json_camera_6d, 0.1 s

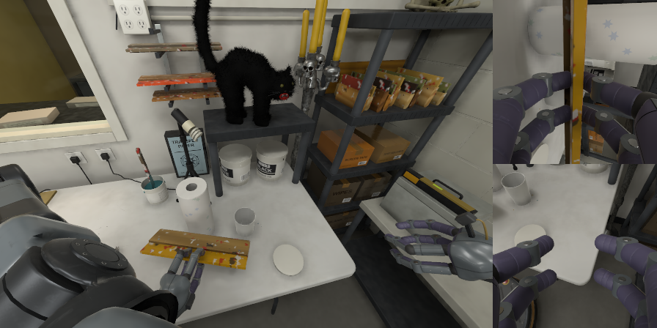R 426 209 507, -41 14 90, 84 -34 43, 45, tips 22 -32 176, 22 32 176, -22 32 176, -22 -32 176. L -168 301 600, 14 -31 94, 5 -95 -32, 2, tips 22 11 175, 22 -10 174, -22 -10 174, -22 11 175. Head 32 38. Camera 1510, 0 -79 -61
{"right": {"position": [0.426, 0.209, 0.507], "rotation": [-0.364, -0.931, -0.022, 0.837, -0.337, 0.431], "gripper": 0.045, "thumb": [0.022, -0.032, 0.176], "index": [0.022, 0.032, 0.176], "middle": [-0.022, 0.032, 0.176], "ring": [-0.022, -0.032, 0.176]}, "left": {"position": [-0.168, 0.301, 0.600], "rotation": [-0.989, -0.089, 0.116, 0.048, -0.946, -0.320], "gripper": 0.002, "thumb": [0.022, 0.011, 0.175], "index": [0.022, -0.010, 0.174], "middle": [-0.022, -0.010, 0.174], "ring": [-0.022, 0.011, 0.175]}, "head": [0.560, 0.661]}

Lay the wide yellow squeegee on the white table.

{"right": {"position": [0.426, 0.209, 0.507], "rotation": [-0.363, -0.931, -0.023, 0.837, -0.337, 0.432], "gripper": 0.045, "thumb": [0.022, -0.032, 0.176], "index": [0.022, 0.032, 0.176], "middle": [-0.022, 0.032, 0.176], "ring": [-0.022, -0.032, 0.176]}, "left": {"position": [-0.132, 0.325, 0.617], "rotation": [-0.997, -0.048, 0.060, 0.037, -0.983, -0.182], "gripper": 0.000, "thumb": [0.022, -0.026, 0.151], "index": [0.022, 0.039, 0.137], "middle": [-0.022, 0.040, 0.137], "ring": [-0.022, -0.039, 0.136]}, "head": [0.561, 0.663]}
